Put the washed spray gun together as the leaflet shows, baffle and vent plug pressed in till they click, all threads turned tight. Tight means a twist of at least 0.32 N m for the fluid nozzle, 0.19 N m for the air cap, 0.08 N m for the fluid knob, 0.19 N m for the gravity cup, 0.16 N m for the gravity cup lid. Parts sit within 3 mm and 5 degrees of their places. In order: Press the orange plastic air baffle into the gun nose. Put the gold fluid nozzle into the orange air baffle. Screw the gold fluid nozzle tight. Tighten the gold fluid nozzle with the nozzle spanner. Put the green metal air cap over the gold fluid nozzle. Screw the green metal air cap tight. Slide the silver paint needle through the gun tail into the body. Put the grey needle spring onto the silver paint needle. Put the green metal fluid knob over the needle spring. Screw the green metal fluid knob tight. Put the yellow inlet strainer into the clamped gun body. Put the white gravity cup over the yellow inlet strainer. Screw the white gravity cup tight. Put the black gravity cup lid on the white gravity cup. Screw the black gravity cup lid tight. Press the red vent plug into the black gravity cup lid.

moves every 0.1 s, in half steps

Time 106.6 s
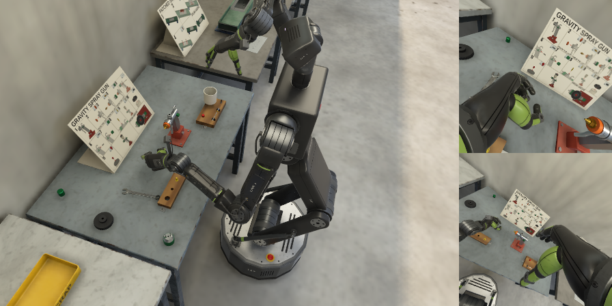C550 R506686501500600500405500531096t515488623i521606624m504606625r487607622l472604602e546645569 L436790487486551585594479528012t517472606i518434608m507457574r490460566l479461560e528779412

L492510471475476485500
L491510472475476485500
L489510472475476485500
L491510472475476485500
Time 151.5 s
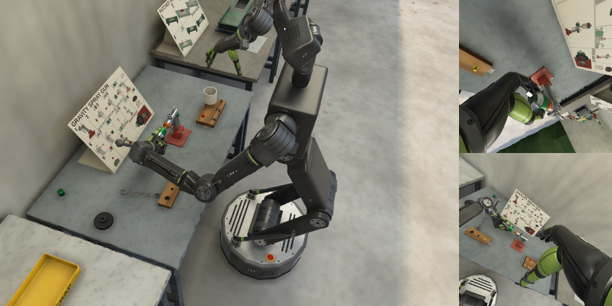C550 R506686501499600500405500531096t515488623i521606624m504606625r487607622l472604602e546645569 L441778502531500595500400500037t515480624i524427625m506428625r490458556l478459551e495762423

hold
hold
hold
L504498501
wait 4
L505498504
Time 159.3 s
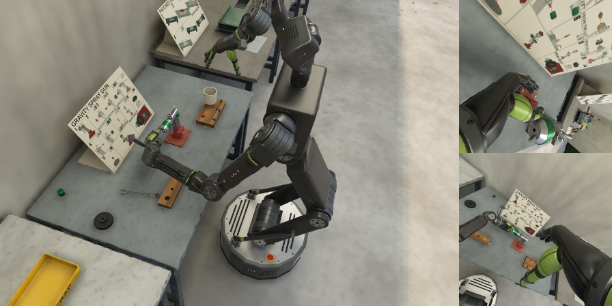C550 R505687501500600500405500531096t515488623i521606624m504606625r487607622l472604602e546645569 L436786517531499595551416483043t519476624i523417625m506417625r490459566l479461559e502769430

L557466491487500467500t503516500
L565496485487502467500t497514500
L558522486487502465500t495510500
L541542489489502466500t490504500
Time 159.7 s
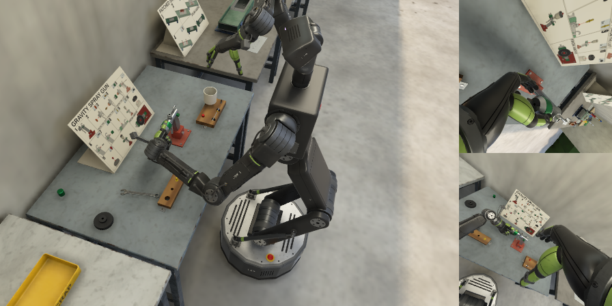C550 R507686501499600500405499531096t515488623i521606624m504606625r487607622l472604602e546645569 L446783514531500595532406490064t527496624i523417625m506417625r490459566l479461559e504770425

L520550495489502466500t492497500
L499552504487500465500t491490500
L476538510488500469500t499488500
L461508514493500479500t507490501
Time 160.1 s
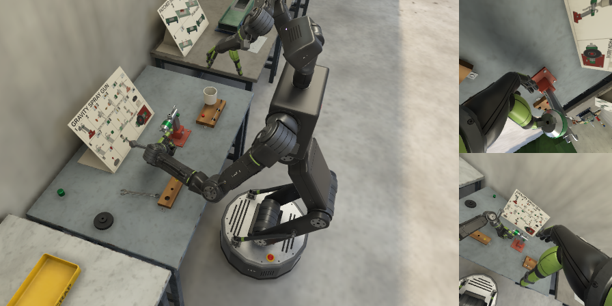C550 R507686501499600500405499531096t515488623i521606624m504606625r487607622l472604602e546645569 L448794513532501595505400499061t504493623i523417625m506417625r490459566l479461559e501768429

L456480516t511494501
L466454515t513501501
L490440514t512509501
L517440505t506514501
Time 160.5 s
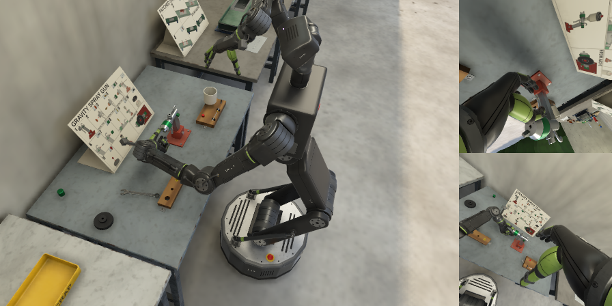C550 R505687501500600500405500531096t515488623i521606624m504606625r487607622l472604602e546645569 L441789515531500595500400500045t521477623i523417625m506417625r490459566l479461559e495763433

L540454497t499516501
L553480490t494513501
L551506488t489508500
L538530490t488500500
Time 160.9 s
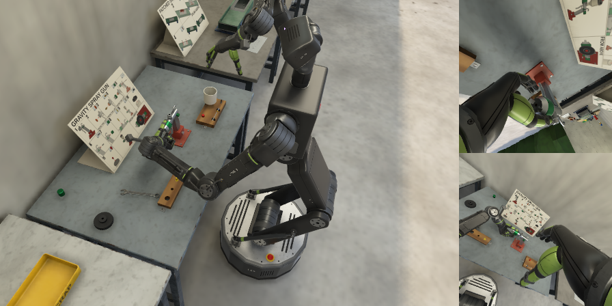C550 R507686501499600500405499531096t515488623i521606624m504606625r487607622l472604602e546645569 L449784513531500595501400500069t523501624i523417625m506417625r490459566l479461559e499767428

L518544497t490493500
L493548502t494490500
L474538509t500489500
L458514515t506489501
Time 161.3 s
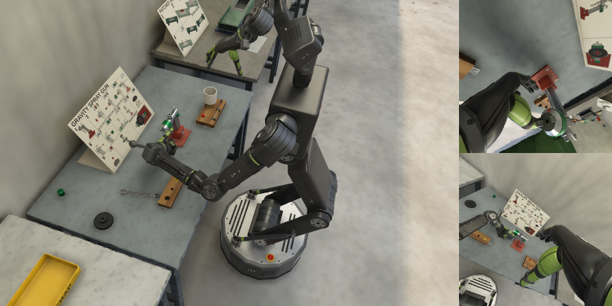C550 R506686501499600500405500531096t515488623i521606624m504606625r487607622l472604602e546645569 L449793513532500595501400500061t504493623i523417625m506417625r490459566l479461559e501768429

L453490518t511493501
L460464515t513499501
L480444513t512507501
L507438506t508513501
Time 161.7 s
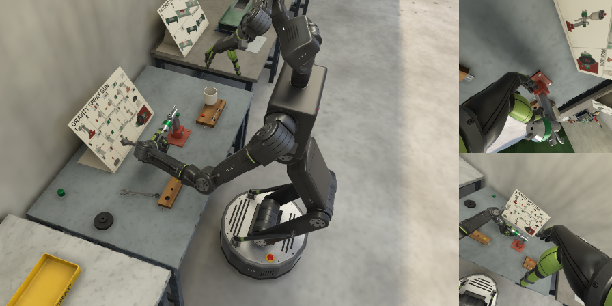C550 R505687501500600500405500531096t515488623i521606624m504606625r487607622l472604602e546645569 L441790515531500595500400500044t519476623i523417625m506417625r490459566l479461559e495763434

L534448499t501517501
L550474492t496514501
L553498488t493510500
L543524489t492502500
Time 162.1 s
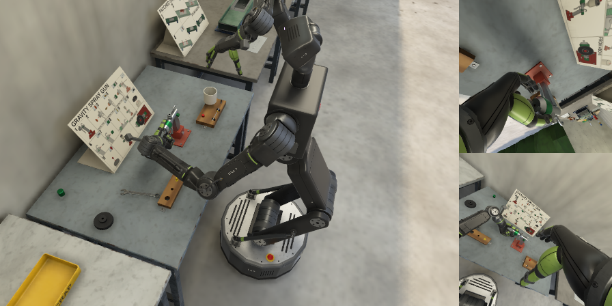C550 R507686501499600500405499531096t515488623i521606624m504606625r487607622l472604602e546645569 L448783514531500595501400500067t524499624i523417625m506417625r490459566l479461559e499766428

L524542495t490496500
L502550501t491492500
L481548507t496488500
L463526512t504488501
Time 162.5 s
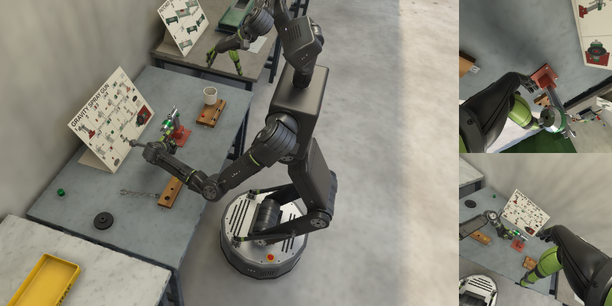C550 R507686501499600500405499531096t515488623i521606624m504606625r487607622l472604602e546645569 L450792513532500595501400500064t503496623i523417625m506417625r490459566l479461559e501768429

L454504516t511490502
L458474517t515497502
L473452515t515504501
L497440510t511511501
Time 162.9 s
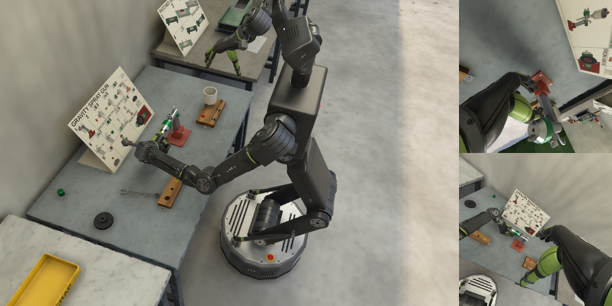C550 R505687501500600500405500531096t515488623i521606624m504606625r487607622l472604602e546645569 L441791515531500595500400500043t517475624i523417625m506417625r490459566l479461559e496764434

L522444502t504516501
L544464492t497515500e513510468
L553488488t494512500
L547516489t489506500
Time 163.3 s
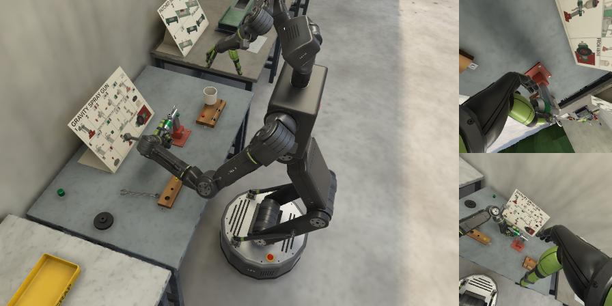C550 R507686501499600500405499531096t515488623i521606624m504606625r487607622l472604602e546645569 L447783514531500595501400500065t526497624i523417625m506417625r490459566l479461559e498766429

L534536491t491499500
L511548497t490493500
L493554502t491488500
L475550507t493482500
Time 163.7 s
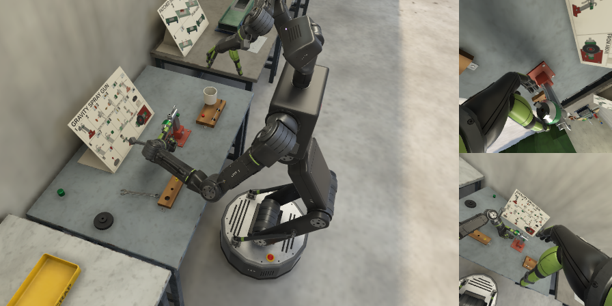C550 R507686501499600500405499531096t515488623i521606624m504606625r487607622l472604602e546645569 L450788514532499595502400498074t509507623i523417625m506417625r490459566l479461559e501768428

L462536510t502478500
L452496515499498498500t513482501
L458470517t518487502
L477446514t523500503
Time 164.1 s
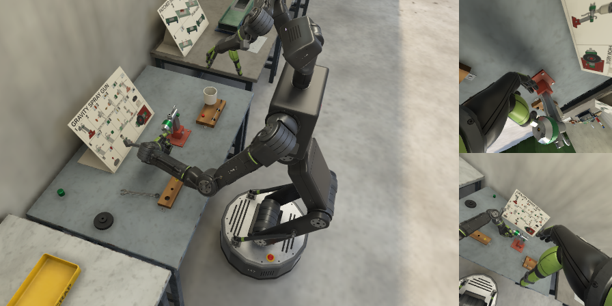C550 R506686500499600500405500531096t515488623i521606624m504606625r487607622l472604602e546645569 L444793514532501595501400500040t497472619i523417625m506417625r490459566l479461559e497765433

L497434512t525511504
L527440508t518520503
L555464505t508527503
L562490501t500531503
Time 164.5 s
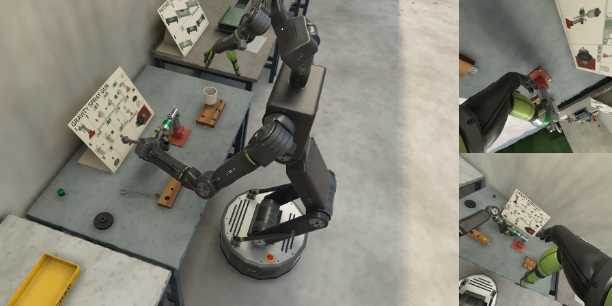C550 R505687501500600500405500531096t515488623i521606624m504606625r487607622l472604602e546645569 L444786513529501596499400501034t536466619i523417625m506417625r490459566l479461559e498766429

L555508504t487536504
L540524507t478539504
L523530515t468535503
L503524520t461526502
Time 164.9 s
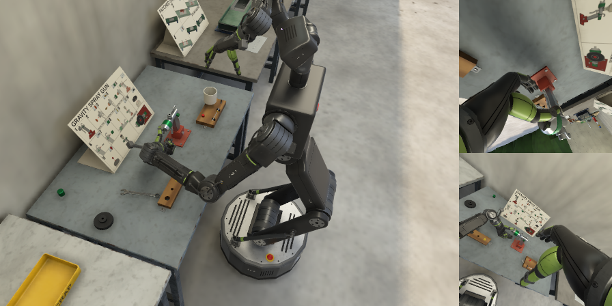C550 R505687501500600500405500531096t515488623i521606624m504606625r487607622l472604602e547644569 L447792512529500596497400500063t549495620i523417625m506417625r490459566l479461559e501768428

L487510523t457516501
L480488525t462508500
L482470526t468503499
L495452524t474501498
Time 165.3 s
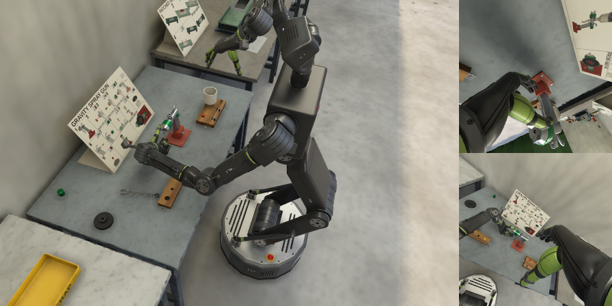C550 R506686501500600500405500531096t515488623i521606624m504606625r487607622l472604602e547645569 L442793514530499595497400500069t526501623i523417625m506417625r490459566l479461559e496764434

L514444515t472500495
L537450502t475499495
L549454502t475505494
L546450505t471514495
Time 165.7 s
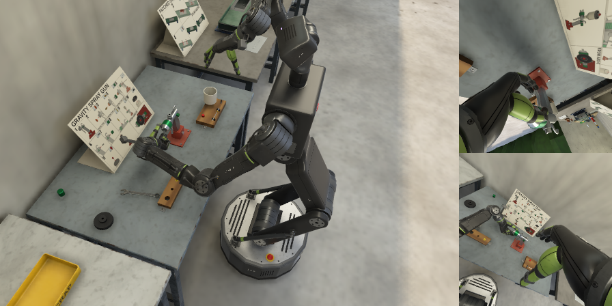C550 R505687501500600500405500531096t515488623i521606624m504606625r487607622l472604602e547644569 L442786515529500596497400501049t524481623i523417625m506417625r490459566l479461559e496764431

L540448507t470519496
L536456511t465524497
L535464510t468529499
Lt463530499
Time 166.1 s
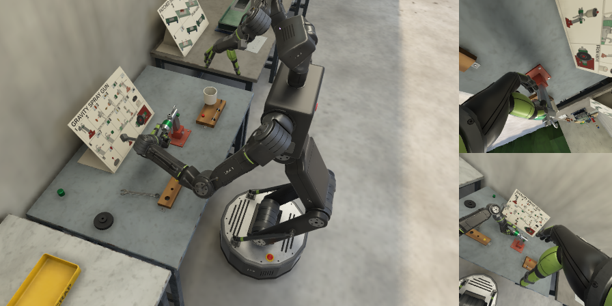C550 R505687501500600500405500531096t515488623i521606624m504606625r487607622l472604602e547644569 L443782514529501596496400502034t530466619i523417625m506417625r490459566l479461559e497764429

Lt466531500
Lt475523504i500505500m500505500
Lt482520505
Lt483519505i500505500m500505500
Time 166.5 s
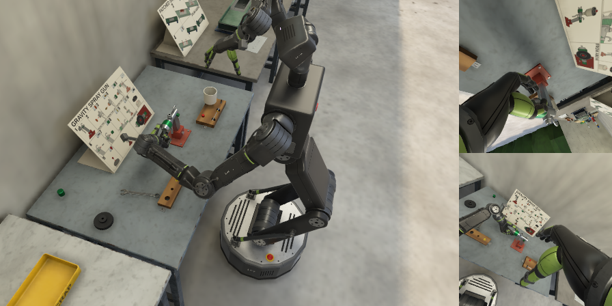C550 R505687501500600500405500531096t515488623i521606624m504606625r487607622l472604602e547644569 L443781514529501596497400502029t532464619i523420625m506419625r490459566l479461559e497764429

Lt482517506i500505500m500505500
Lt480518506i500505500m500505500
Li500505500m500505500
Li500505500m500505500
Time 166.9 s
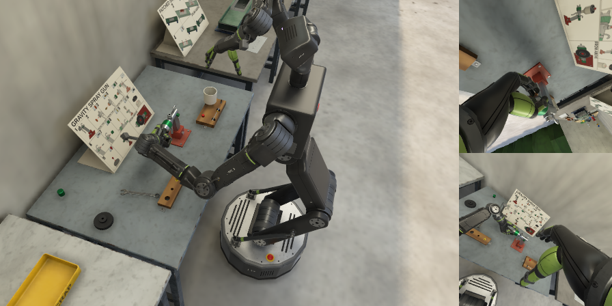C550 R506687501500600500405500531096t515488623i521606624m504606625r487607622l472604602e547644569 L444780514529501596498400501018t536460619i523427625m506427625r490459566l479461559e497764429

Li500505500m500505500
Li500505500m500505500
Li500505500m500505500
Li500505500m500501500
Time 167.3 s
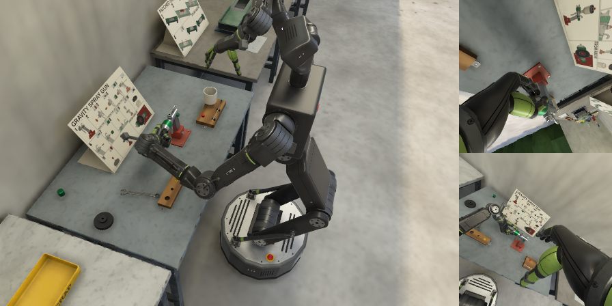C550 R506687501500600500405500531096t515488623i521606624m504606625r487607622l472604602e547644569 L444780514529501596499400501012t536460619i523433625m506431626r490459566l479461559e497764429

Li500505500
Li500505500m500500499
hold
Lt480507504i500503499m500504499r500500499
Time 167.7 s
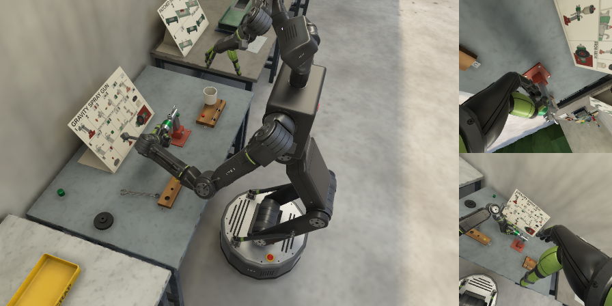C550 R505687501500600500405500531096t515488623i521606624m504606625r487607622l472604602e547644569 L444780514529501596499400501011t536460619i524437626m506431625r490459566l479461559e497764429

Lt481500502i499506498m500508498r500500497l501499498
Lt483493499i498510496m500511496
Lr500500497l501500497
L521488512504506514500i498511496m499512496r500500497l500500498
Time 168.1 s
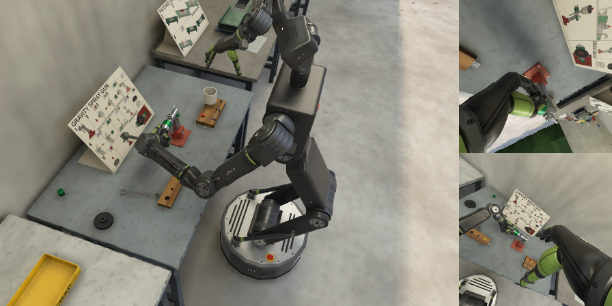C550 R506687501500600500405500531096t515488623i521606624m504606625r487607622l472604602e547644569 L444780514530501596501400501007t535457619i523437625m506431625r490459562l479460557e497764429

L522488511514506544500t483495500l500500498
L524488511524504574500i499511497r500500497l500500498
L524488511529504587500
L524490509529504587500t482501502r499500497l500499498
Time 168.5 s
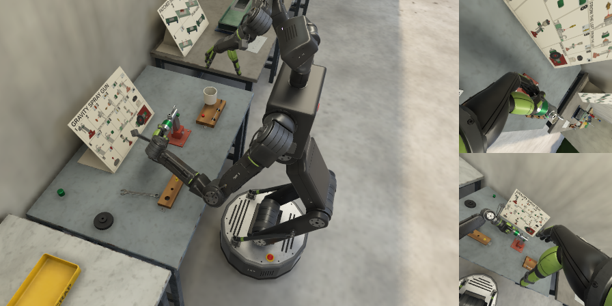C550 R506687501500600500405500531096t515488623i521606624m504606625r487607622l472604602e547644569 L444779514530501595549414485000t535446615i524438625m505433625r491460559l479460554e505771424

L524492509529504587500
L525494507523504578500t484509505r500499498l500499498
L527498506514502546500
L527500506506500516500t485509506i498512497m501512497r500499499l500499498
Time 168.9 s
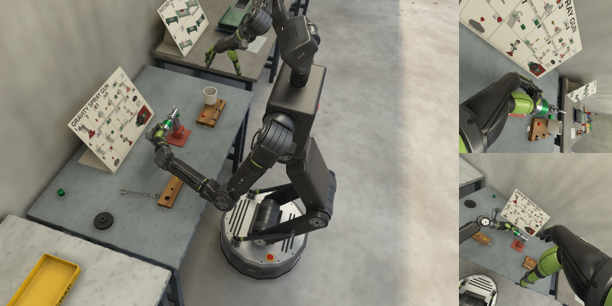C550 R506687501500600500405500531096t515488623i521606624m504606625r487607622l472604602e547644569 L443778514531501595579445475000t532442613i524439625m505434625r490459557l478459552e515776424

hold
hold
L506496502500500500500r500499499
hold
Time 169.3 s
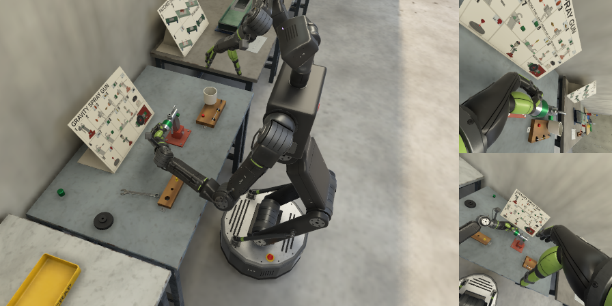C550 R506686501500600500405500531096t515488623i521606624m504606625r487607622l472604602e547644569 L442778514530501595580445475000t530445616i523442625m507437626r490458556l478458551e514776424

Lt487504503i499512496m499512495r500499499
Lm499512495
hold
L502498501500500500500t487502502
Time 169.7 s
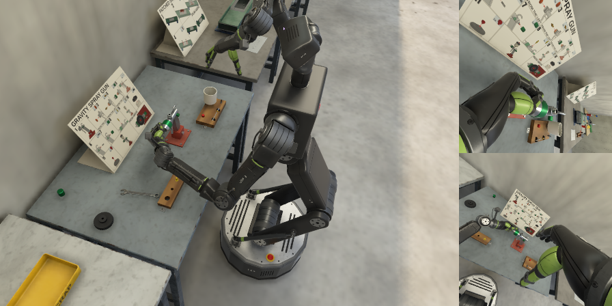C550 R506687501500600500405500531096t515488623i521606624m504606625r487607622l472604602e546645569 L442778514530501595580445476000t530447617i523443625m506437626r490457556l478458551e514776424

hold
hold
hold
L502498501t488500499i498508497
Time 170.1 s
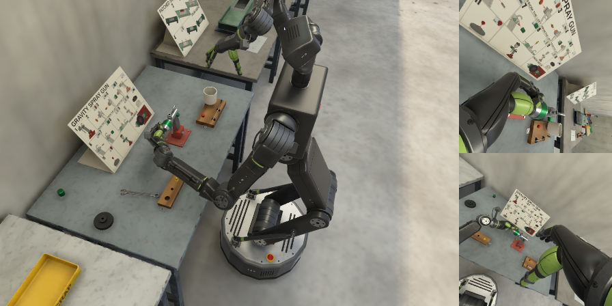C550 R506686501500600500405500531096t515488623i521606624m504606625r487607622l472604602e546645569 L442778514530501596580445476000t529449618i523444625m506439625r490457556l478458551e513776424

hold
Li498507498
Lt490499499
hold
Lt494503501i500503499m500506498r500500501l500500501
Lt492517505i501490502m500495500r500502502l501502502
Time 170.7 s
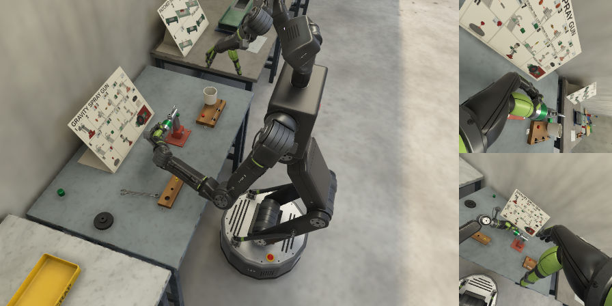C550 R506686501500600500405500531096t515488623i521606624m504606625r487607622l472604602e546645569 L441778515530501596580445476000t527451617i521445625m506440625r490458556l478458551e513776425

Lt489534506i501479502m500482501r500502506l500501504
Lt489539506i501476502m500477501l500502505
Lt488540504i501479500l500501504
Lt486539503i501488499r500500502
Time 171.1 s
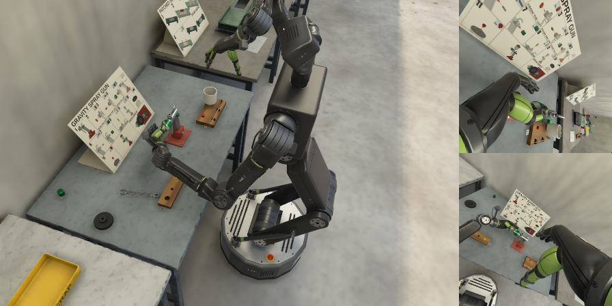C550 R506687501500600500405500531096t515488623i521606624m504606625r487607622l472604602e546645569 L441777514530500596580445475054t520487623i523418627m506418626r490459562l478461556e513776425

Lt486529500i501495499r500500502l501500502
Lt494508500r500500502
Lt501492501i500500499r500500502l501500502
Lt504487501i500501499r500500502l500500502
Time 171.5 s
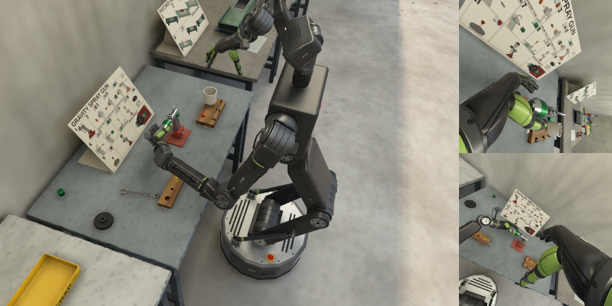C550 R506686501499600500405500531096t515488623i521606624m504606625r487607622l472604602e546645569 L442778514530501595580445475069t511501623i523416626m506417626r490459564l479461558e513776425

hold
Lt502495501r500500501
Lt501497501
hold
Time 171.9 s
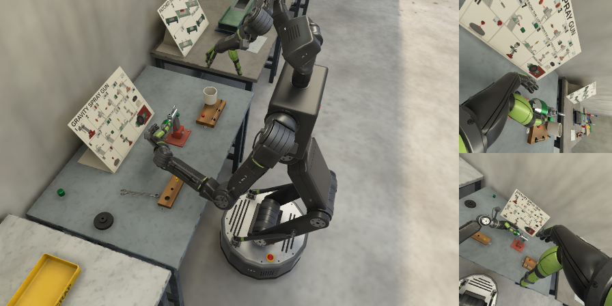C550 R506686501500600500405500531096t515488623i521606624m504606625r487607622l472604602e546645569 L442778514530501595580445475059t515491625i523416626m506417626r490459566l478461560e513776425

Lt500498500
Lt500498500
hold
L514502502
L541508503499502502500t500497500
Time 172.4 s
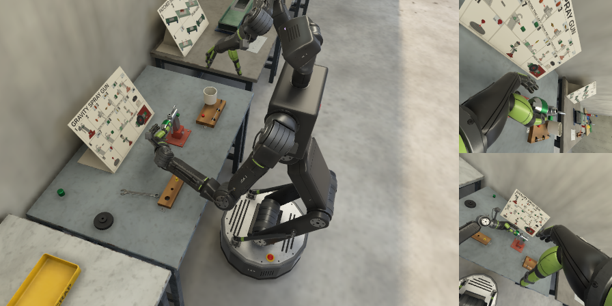C550 R506686501500600500405500531096t515488623i521606624m504606625r487607622l472604602e546645569 L444778514530501595580445475058t515490625i523416626m506417626r490459566l478461560e514776424

L553510503501504502500
L540506499t500500499
L520502497t500501500
L509500498i500502500
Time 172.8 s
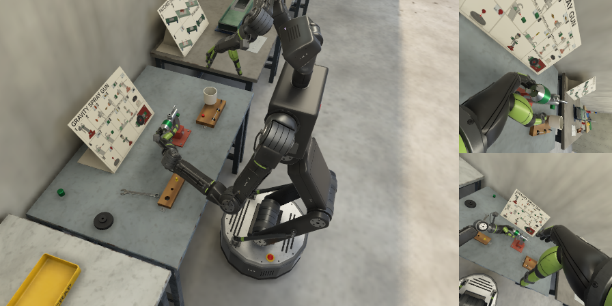C550 R506686501499600500405500531096t515488623i521606624m504606625r487607622l472604602e546645569 L450780514531500595580446474059t515489624i524414626m506417626r490459566l478461560e520779422

hold
Li500504500
Lt500495500i500499500m500505500
hold
Lm500505500
